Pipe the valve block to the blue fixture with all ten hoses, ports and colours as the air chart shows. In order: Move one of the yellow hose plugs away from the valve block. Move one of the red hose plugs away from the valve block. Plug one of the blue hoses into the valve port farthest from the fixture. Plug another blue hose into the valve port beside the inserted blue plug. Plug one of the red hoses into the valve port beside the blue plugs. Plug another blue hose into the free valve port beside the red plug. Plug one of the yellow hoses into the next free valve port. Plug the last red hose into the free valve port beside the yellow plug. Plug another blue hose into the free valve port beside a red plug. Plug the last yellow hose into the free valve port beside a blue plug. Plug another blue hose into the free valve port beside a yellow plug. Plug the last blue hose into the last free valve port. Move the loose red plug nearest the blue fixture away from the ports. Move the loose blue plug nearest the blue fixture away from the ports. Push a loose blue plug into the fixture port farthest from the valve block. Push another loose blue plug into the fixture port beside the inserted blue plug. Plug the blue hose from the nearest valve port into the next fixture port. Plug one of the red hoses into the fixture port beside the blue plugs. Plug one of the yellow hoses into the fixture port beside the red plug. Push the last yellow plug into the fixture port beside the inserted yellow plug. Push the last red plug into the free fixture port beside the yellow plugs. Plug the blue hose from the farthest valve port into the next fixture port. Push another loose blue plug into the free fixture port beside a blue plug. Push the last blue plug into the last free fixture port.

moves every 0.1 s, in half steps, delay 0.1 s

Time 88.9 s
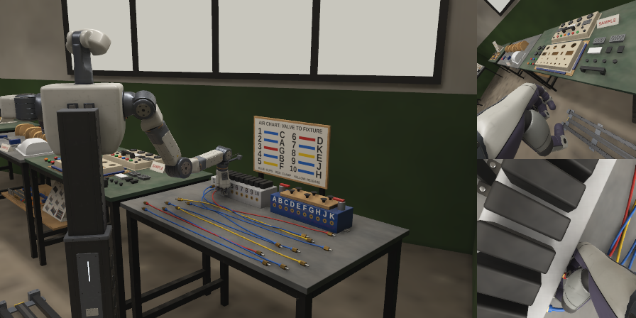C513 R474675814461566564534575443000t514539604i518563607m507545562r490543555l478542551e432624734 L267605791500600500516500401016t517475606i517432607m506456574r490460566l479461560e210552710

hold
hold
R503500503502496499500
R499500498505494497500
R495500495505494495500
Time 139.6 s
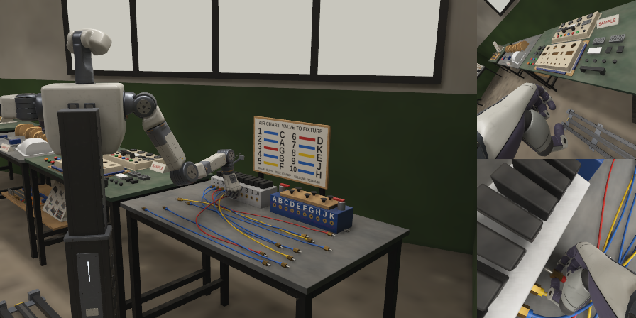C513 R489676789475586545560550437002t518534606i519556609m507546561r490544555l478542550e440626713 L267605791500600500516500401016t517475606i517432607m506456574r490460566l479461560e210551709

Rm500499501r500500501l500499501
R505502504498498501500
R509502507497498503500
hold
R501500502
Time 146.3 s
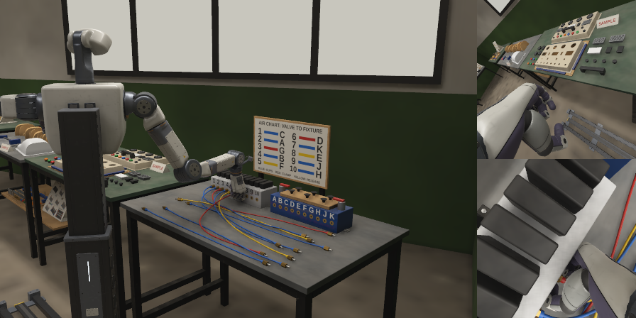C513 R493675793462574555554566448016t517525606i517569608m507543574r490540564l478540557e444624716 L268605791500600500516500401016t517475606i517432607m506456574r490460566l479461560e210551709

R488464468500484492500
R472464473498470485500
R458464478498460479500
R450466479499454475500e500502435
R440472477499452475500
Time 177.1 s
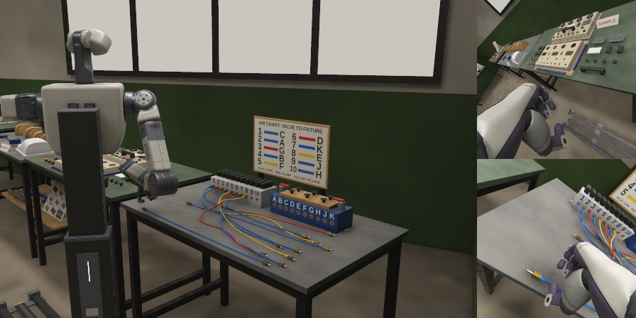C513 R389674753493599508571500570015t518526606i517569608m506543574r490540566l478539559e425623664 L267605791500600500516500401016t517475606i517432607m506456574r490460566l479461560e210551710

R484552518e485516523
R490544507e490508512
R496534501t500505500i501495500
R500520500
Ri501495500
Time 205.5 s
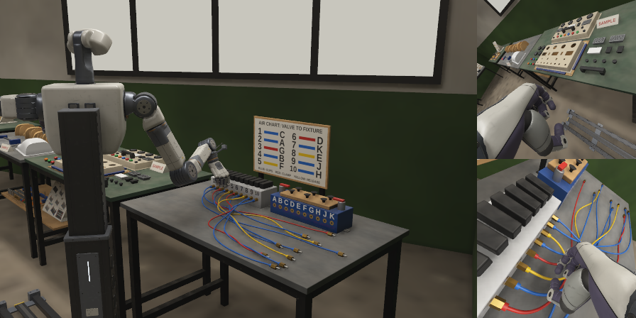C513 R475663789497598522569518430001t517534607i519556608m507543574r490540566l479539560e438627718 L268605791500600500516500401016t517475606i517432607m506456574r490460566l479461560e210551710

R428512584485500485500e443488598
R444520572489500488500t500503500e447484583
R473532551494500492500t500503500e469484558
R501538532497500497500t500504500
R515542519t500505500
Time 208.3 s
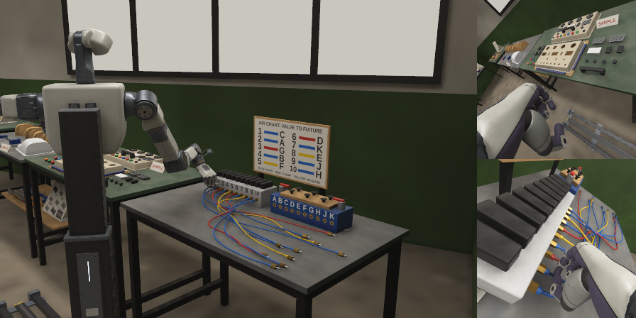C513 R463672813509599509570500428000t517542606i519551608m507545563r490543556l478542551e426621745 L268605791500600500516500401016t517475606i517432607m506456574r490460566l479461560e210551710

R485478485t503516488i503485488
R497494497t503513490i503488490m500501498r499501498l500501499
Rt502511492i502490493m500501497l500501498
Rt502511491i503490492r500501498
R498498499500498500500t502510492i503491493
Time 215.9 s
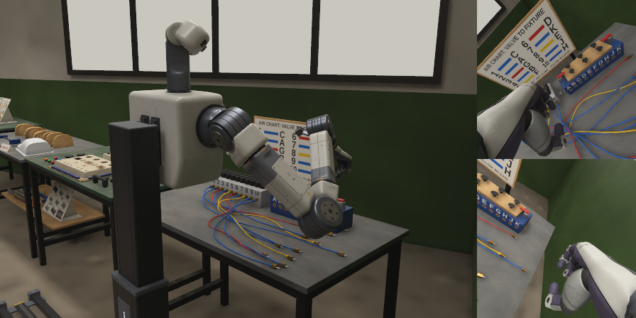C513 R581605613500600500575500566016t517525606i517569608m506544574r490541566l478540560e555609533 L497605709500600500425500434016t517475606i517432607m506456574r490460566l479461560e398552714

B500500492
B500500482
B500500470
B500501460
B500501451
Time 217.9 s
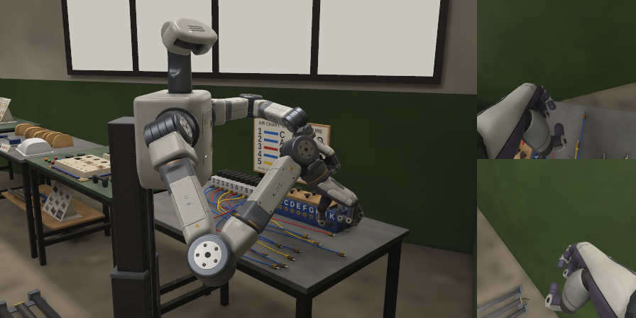C513 R560605501500600500599500488016t517525606i517569608m506544574r490541566l478540560e485609467 L576605628500600500401500512016t517475606i517432607m506456574r490460566l479461560e511552706

B500501472
B500500481
hold
hold
hold
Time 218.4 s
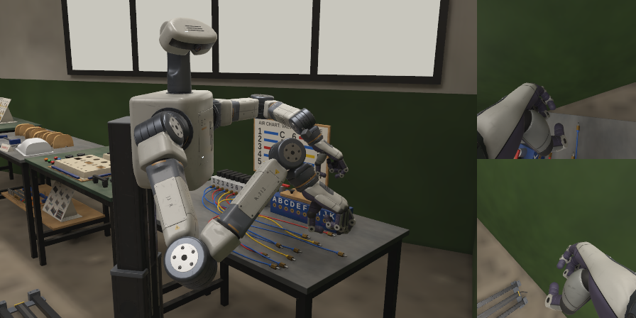C513 R554605493500600500598500480016t517525606i517569608m506544574r490541566l478540560e475609464 L579605617500600500402500519016t517475606i517432607m506456574r490460566l479461560e523552700

hold
hold
hold
L501520519500492500500
L503542540498482499500
L504564559496474499500
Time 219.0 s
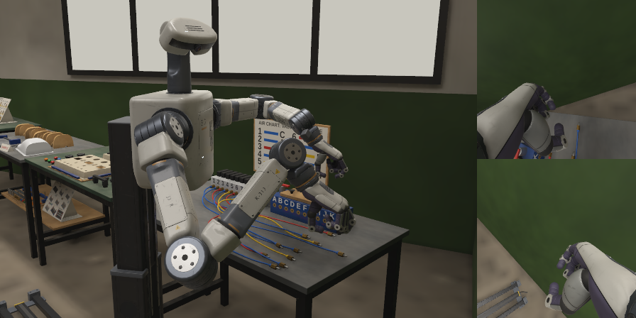C513 R554605493500600500598500481016t517525606i517569608m506544574r490541566l478540560e475609464 L579606619500600500401500517016t517475606i517432607m506456574r490460566l479461560e522552700

L504576574496468499500
L506584581496464499500
L505588585496462499500
L506592589496460499500
L506592587497460497500
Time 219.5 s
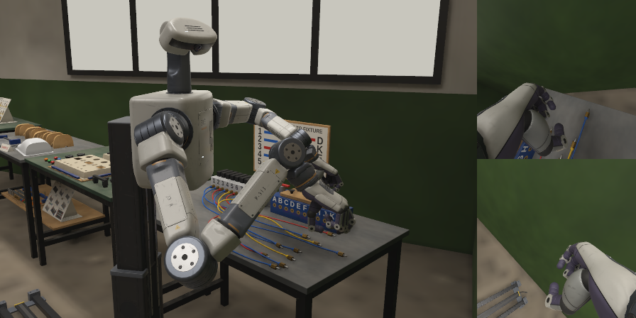C513 R554605493500600500598500481016t517525606i517569608m506544574r490541566l478540560e475609464 L580627638501600496401501487016t517475606i517432607m506456574r490460566l479461560e513557706

L506594587497460497500
L506592589496460499500e498512499
L506590587496460499500
L507588585497460497500
L503584578496464499500
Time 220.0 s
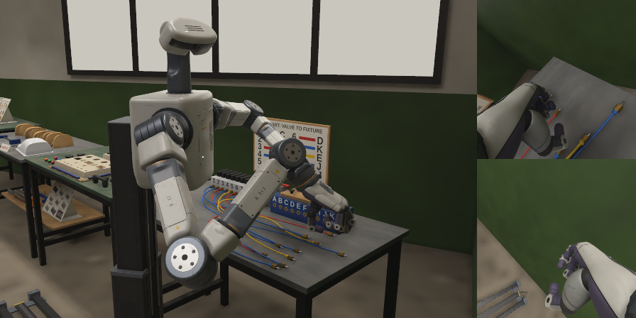C513 R554605493500600500598500481016t517525606i517569608m506544574r490541566l478540560e475609464 L582651662504600493412501452016t517475606i517432607m506456574r490460566l479461560e510562707

L503572569498468499500
L503558557499474498500
L503544542499480498500
L502524523
L500506506500496500500
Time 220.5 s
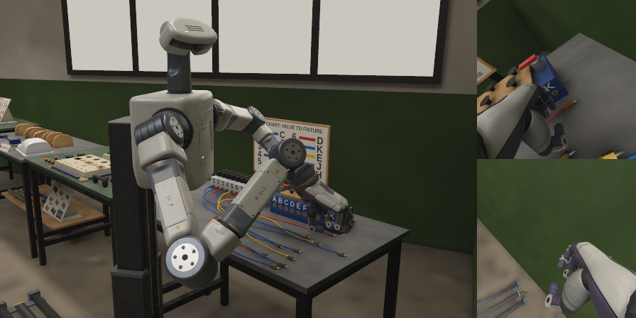C513 R554605493500600500598500481016t517525606i517569608m506544574r490541566l478540560e475609464 L583669679507599492428500430016t517475606i517432607m506456574r490460566l479461560e512568704

L501500498
hold
L500500500502498501500t500495500i500505500
L504498501500488500500
L508498500500474500500
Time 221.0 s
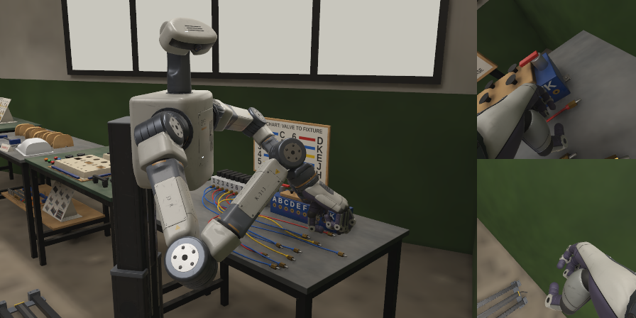C513 R554605493500600500598500481016t517525606i517569608m506544574r490541566l478540560e475609464 L583670680508599493430500429015t517474606i517432608m506457574r490460566l479461560e513568704

L512498501500462500500i501505500e528508481
L514496502500452500500i501505500
L516494502501446498500t501499500
L516496501500442500500t500497500i500505500
L518496501500442500500t500496500i500505500
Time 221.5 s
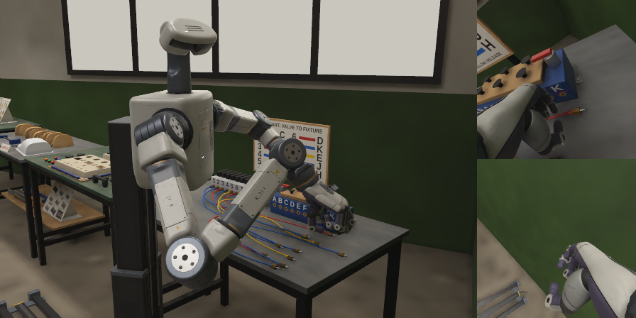C513 R554605493500600500598500481016t517525606i517569608m506544574r490541566l478540560e475609464 L587669680511599496460500408006t517469606i519440608m507456574r490460566l479461560e519571699

L518494503502442501500t500496500i500505500
L518494503502442501500t500496500i500505500
L518496501500442500500t500497500i500505500e537514458
L518496501501442498500t500497500
L518494503501442498500t500497500i500502500
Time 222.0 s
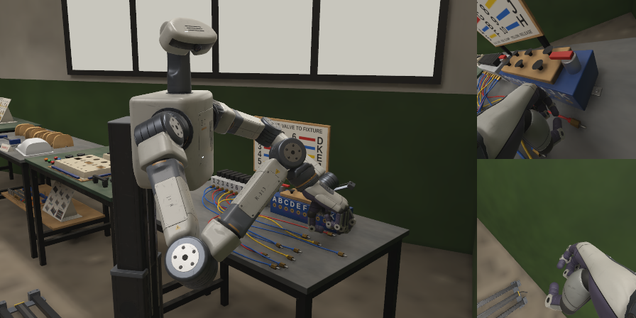C513 R554605493500600500598500481016t517525606i517569608m506544574r490541566l478540560e475609464 L591668681512599502513500401000t517464607i519447608m507457574r490460566l479461560e528577689

L518496503500444500500t500497500
L520500504500444500500t500496500
L522514504500448500500t500495499
L521532508500456500500t501494496i502507496m500500499r500499499l500500499
L516552509502474499500t501498498i501504498m500500497r500500497l501500497
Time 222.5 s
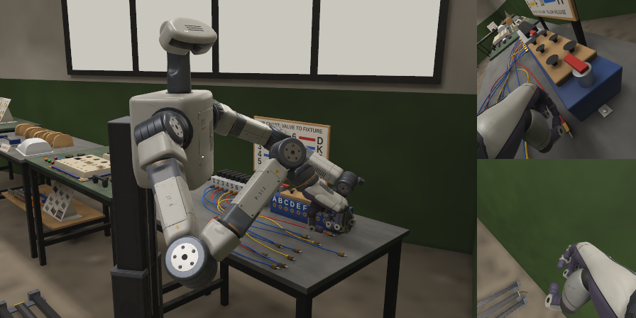C513 R554605493500600500598500481016t517525606i517569608m506544574r490541566l478540560e475609464 L597668682510599507561500421000t517460607i519448609m507457574r490460566l479461560e537583676

L512564510i500503498
L506556508m500500497r500500497
L501542504500502500500t500498499m500500497r500500497l500499498
L491530493m500500497r500499498
L482522482r500499498
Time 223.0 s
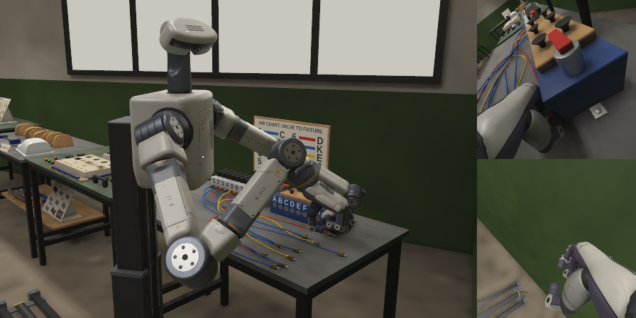C513 R554605493500600500598500481016t517525606i517569608m506544574r490541566l478540560e475609464 L599682684509599509570500428000t518460606i519449608m507456571r490460562l479461556e542593655

L472512475
L465504469t500499499i500501499e484488558
L464500467
L466496467
L479474479t500502500i500497500m500500501r500500501l500500501
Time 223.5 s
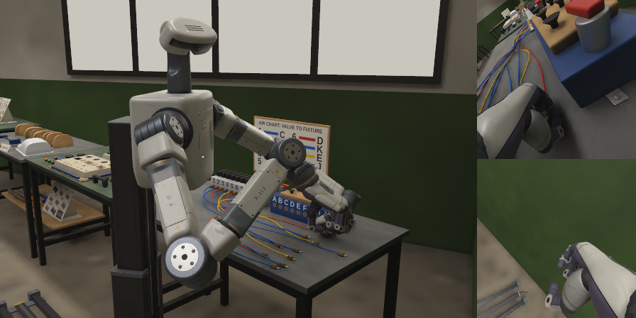C513 R554605493500600500598500481016t517525606i517569608m506544574r490541566l478540560e475609464 L592685677509599509569500428000t517461606i519449608m507456569r490459561l479460555e538592665

L493452494500506500500t500509502i499488501m500500502r500500502l500500502
L500444500500522500500t500513500i498483500m499499504r500500504
L499450502499538502500t500513501i498485500l500500502
L497462503499548502500m500500504l500500502
L495474505499554502500t500503500m500500502r500500502
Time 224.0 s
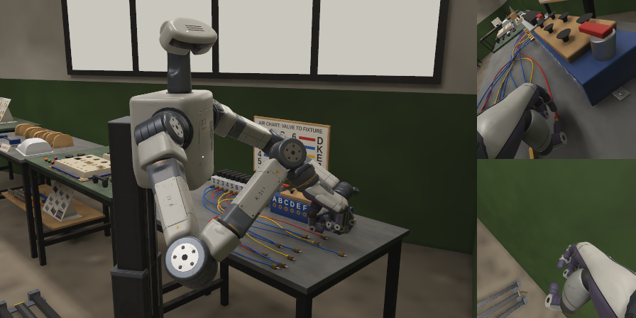C513 R554605493500600500598500481016t517525606i517569608m506544574r490541566l478540560e475609464 L589674674511599508557500418013t517472607i518434608m506456572r490459564l479460557e535585677

L491484504499558502500i500500499m500501501e476468547
L490492506499558502500t500499499i500501500l500501501e475470543
L488498507499558502500e472474542
L488498507500558500500
L488500507500558500500
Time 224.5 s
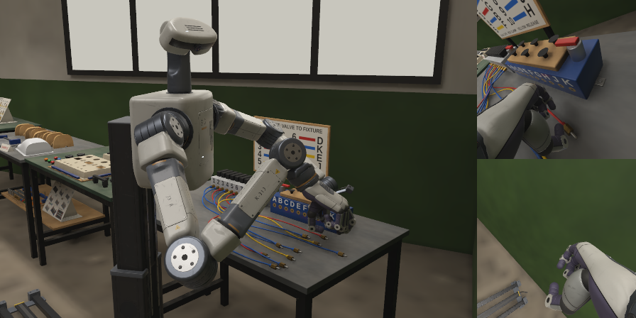C513 R554605493500600500598500481016t517525606i517569608m506544574r490541566l478540560e475609464 L587670675511599502509501400016t517475606i517431608m506457574r490459566l478461559e528577689

L488500507499558502500
L488500507499558502500
L488500505500558500500
L488500505498554499500
L490500506498550499500
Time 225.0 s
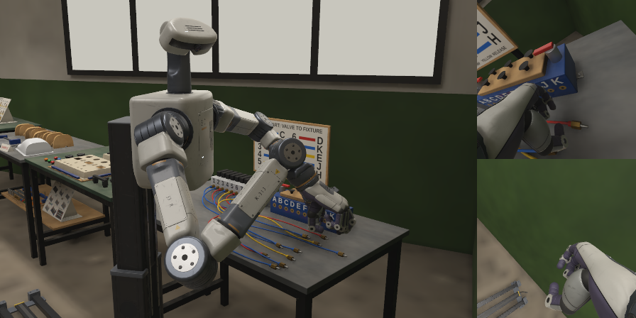C513 R554605493500600500598500481016t517525606i517569608m506544574r490541566l478540560e475609464 L583670677510599496456501410016t517475606i517432608m506457574r490459566l478461560e518572699

L492500506500542500500
L493502504500532500500e486484513
L498502501500516500500
hold
L500500500
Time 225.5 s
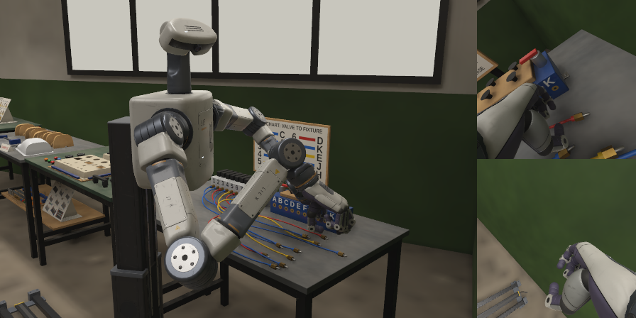C513 R554605493500600500598500481016t517525606i517569608m506544574r490541566l478540560e475609464 L581670678508599493429500430016t517475606i517432608m506457574r490459566l478461560e513568704

hold
hold
hold
hold
L498500501
hold
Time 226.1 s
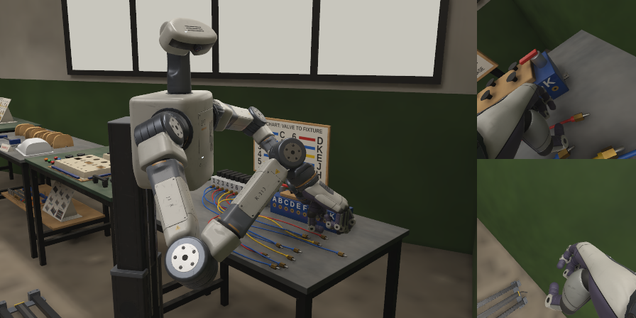C513 R554605493500600500598500481016t517525606i517569608m506544574r490541566l478540560e475609464 L581670678508599493429500430016t517475606i517432608m506457574r490459566l478461560e513568704

hold
hold
L514524487500516500500
L526550476500530500500
L526558476500528500500
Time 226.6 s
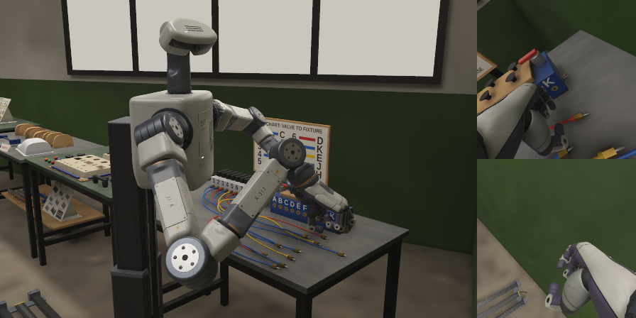C513 R554605493500600500598500481016t517525606i517569608m506544574r490541566l478540560e475609464 L582672677507599493426500433016t517475606i517432608m506457574r490459566l478461560e513568704

L519554483500522500500
L510544493
L502534499t500496500i500505500
L500518500
L500506500500500500500t500496500i500505500
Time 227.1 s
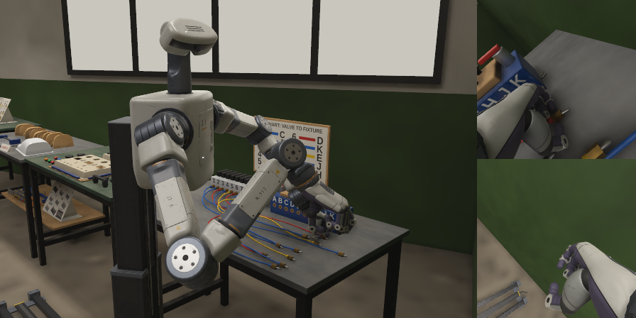C513 R554605493500600500598500481016t517525606i517569608m506544574r490541566l478540560e475609464 L586685673506599491416500446015t517474606i517432608m506457574r490459566l478461560e518576698

L498506499i500505500
Lt500498500
Lt500498500i500505500
Lt500497501i500505501
Lt500496501
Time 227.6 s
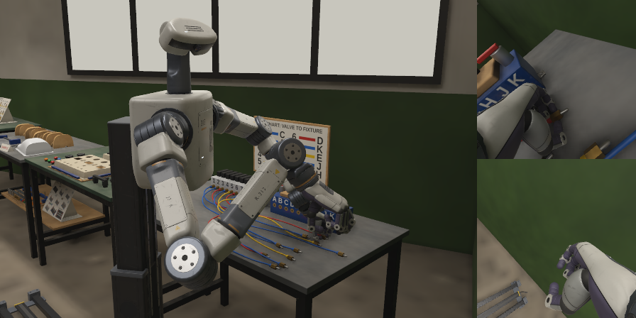C513 R554605493500600500598500481016t517525606i517569608m506544574r490541566l478540560e475609464 L586685673506599491416500446007t517470606i518439607m506457574r490459566l478461560e518577698

Lt501496498i501504498r500500499
Lt502485492i503513491m500500498r500500497l501499498
Lt503476485i505521484m500500497
Lt504475485i505522484r500500497l501499497
Lt504475485i504522485m500500497r500500497
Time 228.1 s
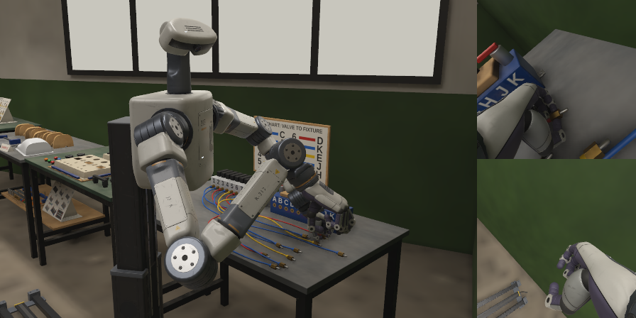C513 R554605493500600500598500481016t517525606i517569608m506544574r490541566l478540560e475609464 L586686673506599491416500446002t517466604i520443605m506457572r490459564l479460558e519577698

Li504522486m500500497l500500498
Li505522486m500500497r500500497l500500498
Lm500500497l500500498
Lt504476484m500500497r500500497l500499498
L499500502
